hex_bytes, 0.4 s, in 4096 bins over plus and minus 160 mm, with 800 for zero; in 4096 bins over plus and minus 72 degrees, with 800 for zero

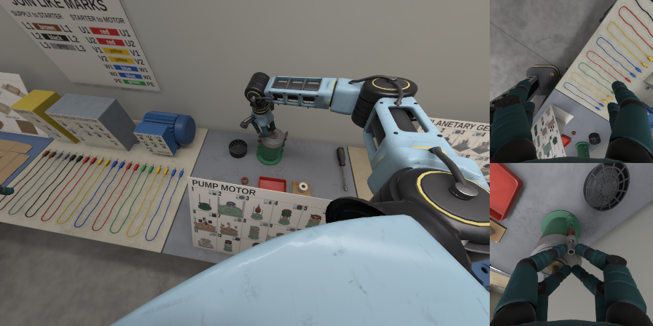R 81 518 493, 19 97 16, -58 -2 81, 9, tips 19 -13 130, 19 13 130, -19 8 131, -19 -8 131. L -494 331 75, 0 100 0, -44 0 90, 112, tips 19 66 131, 19 -66 131, -19 -66 131, -19 66 131. Base. Head -26 57. Camera 685, 0 84 54, 100 0 0

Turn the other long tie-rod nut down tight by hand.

800800800800800800E028007F380280080D80580084D8018007A6803800800800800800800000800800800800800800800800800800800800800800800800800
